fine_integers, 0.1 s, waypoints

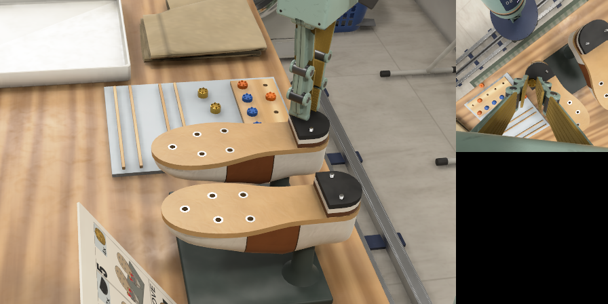R 483 -127 1076, 0 0 -100, 70 72 0, 20. Base. Camera 818 810 1737, -17 -77 -62, -98 18 5
48265,-12740,107609,11771,29080,24,2035,0,0,0

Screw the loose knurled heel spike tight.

48305,-12731,107588,14926,27593,16,1001,8,65,1
